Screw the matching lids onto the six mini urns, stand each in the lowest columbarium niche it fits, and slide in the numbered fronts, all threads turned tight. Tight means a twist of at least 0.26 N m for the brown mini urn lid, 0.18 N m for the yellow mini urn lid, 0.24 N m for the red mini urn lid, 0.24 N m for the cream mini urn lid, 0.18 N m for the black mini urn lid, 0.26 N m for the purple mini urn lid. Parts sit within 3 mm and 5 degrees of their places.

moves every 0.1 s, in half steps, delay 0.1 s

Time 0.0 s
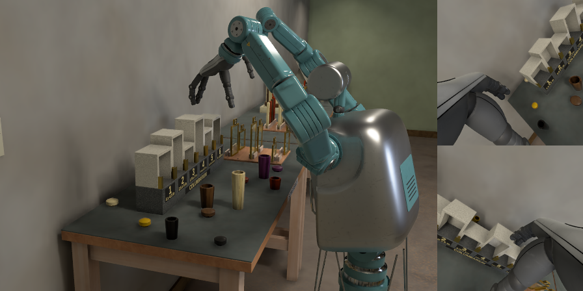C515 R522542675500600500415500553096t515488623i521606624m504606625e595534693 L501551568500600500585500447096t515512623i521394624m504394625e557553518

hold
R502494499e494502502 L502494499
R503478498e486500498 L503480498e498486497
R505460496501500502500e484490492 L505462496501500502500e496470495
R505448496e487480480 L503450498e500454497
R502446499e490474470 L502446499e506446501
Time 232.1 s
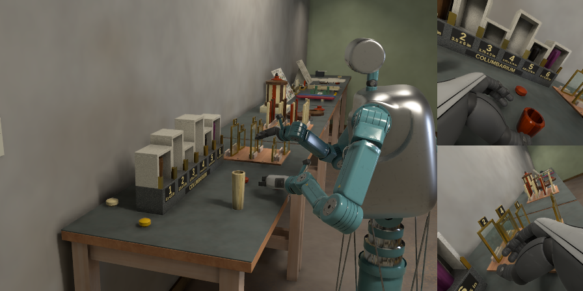C515 R550619753412537529531501595015t515532624i521562625m505562625e639638743 L560645673510537592599500490065t515493625i521413625m504413626e593629555

hold
L503504513t500496500i500505500m500505500
L503510528
L505518539498502501500t500496500
L507522545
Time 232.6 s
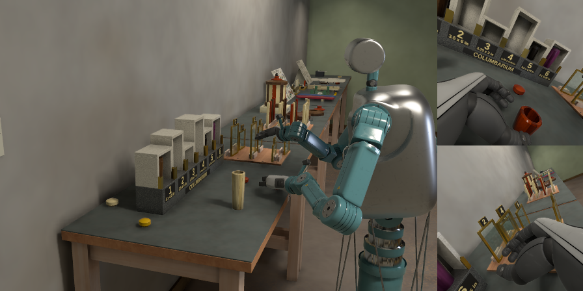C515 R550619753412537529531501595015t515532624i521562625m505562625e639638743 L561647678510538592599500489057t515490625i521418625m504418626e593632560

L506520541t500493499i500505499m500503499
L504514532t500499500i500501500m500501500
L502508516i500499500
Lm500499500
L500500500
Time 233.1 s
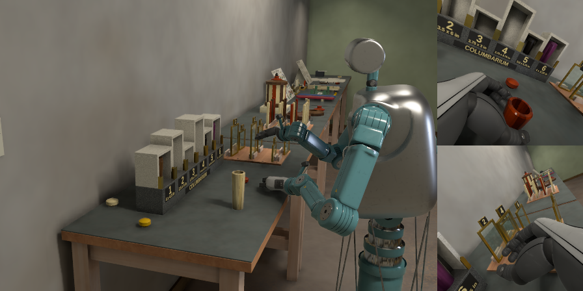C515 R550619753412537529531501595015t515532624i521562625m505562625e639638743 L561651685510538592599500489054t515488625i521418625m504419625e594636567

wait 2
Rt500495500i500505500m500506500 Lt500495500i500505500m500505500
R500500500500498500500t500489500i500511500m500511500 L500500500500498500500
Rt500485500i500515500m500516500 Lt500495500i500505500m500505500
Rt500482500i500517500m500517500 Lt500496500i500505500m500505500
Ri500512500m500513500 Lt500496500i500505500m500505500
Lt500496500i500505500m500505500
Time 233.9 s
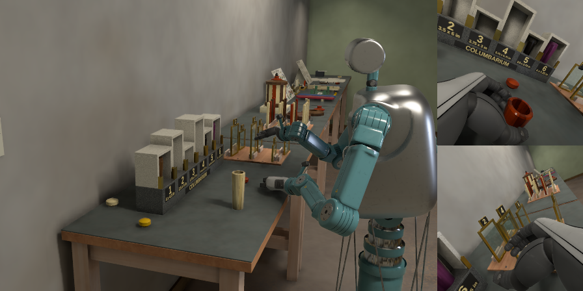C515 R550619753412537528530501595046t515517625i521577626m504578626e640638744 L561651685509538592599500490043t515483625i521424625m504425625e594636567

R499500498502496496500 L500498500t500501500i500499500m500505500
R499502496504492492500 L500494500500502500500m500502500
R497502492506484488500 L500490500t500493498i500504499
R496504491507478482500 L499486498t501485498i500509499m500502499
R494506489509474478500 L496482498500498500500t501481496i500511498m500504498
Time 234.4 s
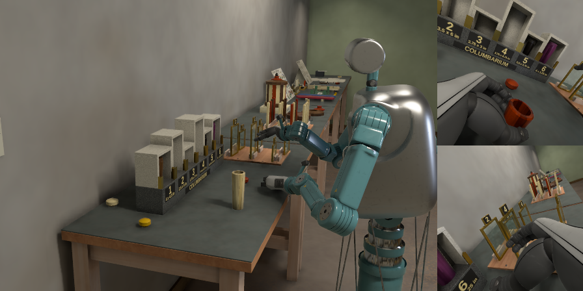C515 R549619752412542522522496597060t515510624i521584626m504585625e641637747 L561649685510538592599500489039t515482624i521426625m504429626e593636567

R493504488510470477500 L494478495500496500500t501486498i499509499
R492504486510468477500 L488474491500492500500t501489499i499508499m500503499e490494497
R493504485510470477500 L483472488500490500500t501490498
R492506486510470477500e503478533 L480470487500488500500
R491506484511470479500e501474534 L478470484500486500500
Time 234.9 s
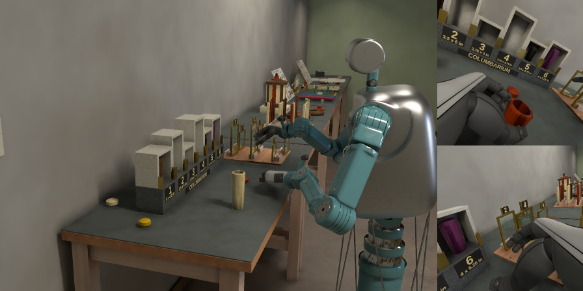C515 R548621748418557506497485599060t515509624i521584626m504585625e643634753 L559644683506538592600500494038t515480625i521426626m504429625e591634566

R491506484511470479500 L475470484500486500500
R492506483511470479500 L475472484502488499500
R491506484511470479500 L472474483500488500500
R491506484511468479500 L472474483500488500500
R491506484513468480500 L471474482500490500500
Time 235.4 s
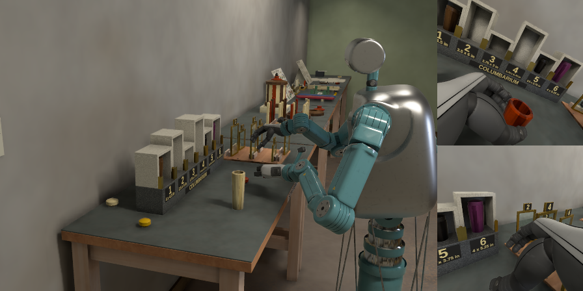C515 R546624743433574491463478590060t515509624i521584626m504585625e642626762 L551635678494538592600500507038t515480624i521426626m504429625e590633566

R492506483514470482500 L473474481500490500500
R491506482514470482500 L473476481500490500500e485488494
R489506483514468482500 L471476482500490500500e484488495
R489508483514468482500 L471476482500490500500e486490495
R490508480513468485500 L473476481500490500500e489490496
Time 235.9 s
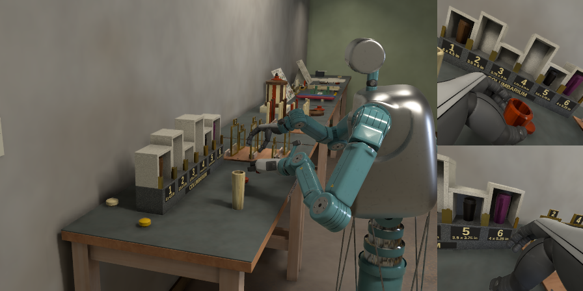C515 R544626738449585485438476575060t515509624i521584626m504585625e640622765 L544629674486538592599500515038t515480624i521426626m504429625e587631564

R490508480513466485500 L471478479500490500500e489490496
R488506481513466485500 L471478479500490500500e488490494
R488508481513466485500 L471478479500490500500
R490508480515466486500 L471478479500490500500
R491508479513466487500 L471480479500490500500
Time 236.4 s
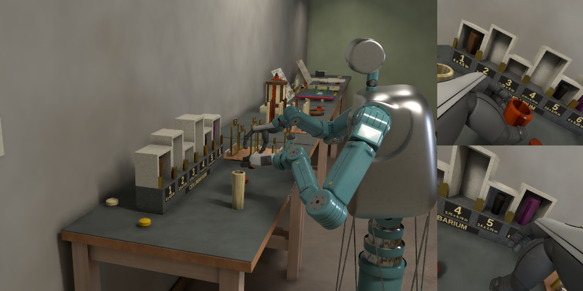C515 R542628733468593484414479546060t515509624i521584626m504585625e634615769 L536623668477538590597500525038t515480624i521426626m504429625e583628563

R490508480513468487500 L473478478500490500500
R489508479511466489500 L472478476500490500500
R490510477511464489500 L472480476500492500500
R491510479511464489500 L473482475500490500500
R490510480513466490500 L473482475500490500500e490484487
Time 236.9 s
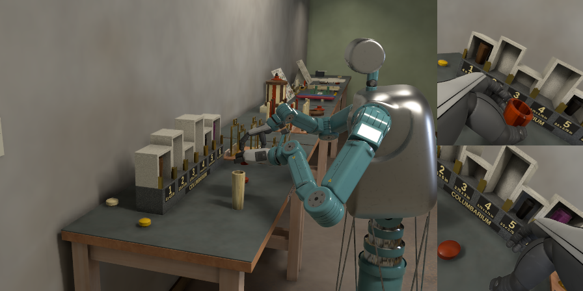C515 R540631727483598488402485514060t515509624i521584626m504585625e629611769 L528617661470538588595500533038t515480624i521426626m504429625e581625561

R490508480511464491500 L472480473500490503500
R491508479510464493500 L474480472498490501500
R491510479510464493500 L475482474500492500500
R490508477510462493500 L475482474500492500500
R490508477510462493500 L475484471500490500500
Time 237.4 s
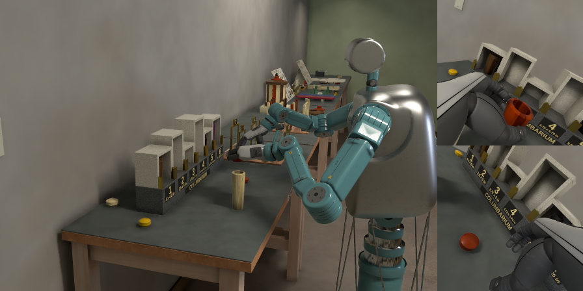C515 R538633722493600493402492484060t515509624i521584626m504585625e624608768 L522613655463538585592500540038t515480624i521426626m504429625e579622558

R491510479508462494500 L476482468500490500500
R491510479508462497500 L478484469500490500500e495482484
R493510478508462497500 L478484469500490500500
R491508479508462497500 L480486467500490500500
R491510479505462496500 L482488466500490500500
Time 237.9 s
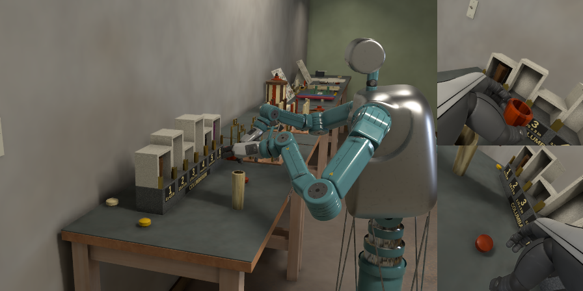C515 R536636716499600501415500448060t515509624i521584626m504585625e616605764 L515608646455538581587500549038t515480624i521426626m504429625e578617554

R491508479503462498500 L485488464500490500500
R491510479503462498500 L485488464500490500500
R491508479502462499500 L486490465500492500500
R493510480500462500500 L487492467500492500500e506480478
R493510480500460500500 L490492470500492500500e503482480
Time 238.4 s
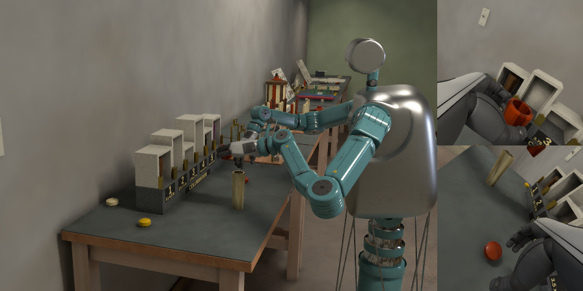C515 R534639711500600503438503422060t515509624i521584626m504585625e609604758 L511605636449538577583500556038t515480624i521426626m504429625e580613549

R493508480500460500500 L492492476500494500500t502490499
R493508480499462498500 L493496480500496500500
R493508480497462500500 L495498486500496500500
R493508480497462500500 L497498490
R492506483497466500500 L498498494
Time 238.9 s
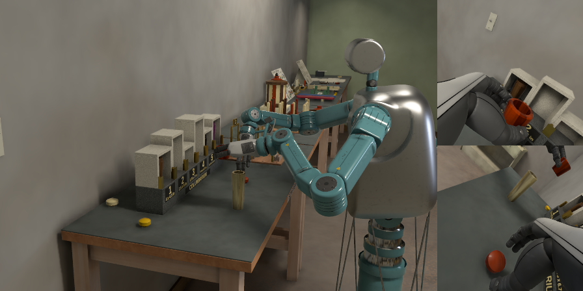C515 R532641705500600502470502405060t515509624i521584626m504585625e602602750 L509604631445538574580500560038t516481624i521426626m504429625e581611546

R495506486497474500500 L499498496
R497504492498484501500
R499502496500492500500
hold
R500500500
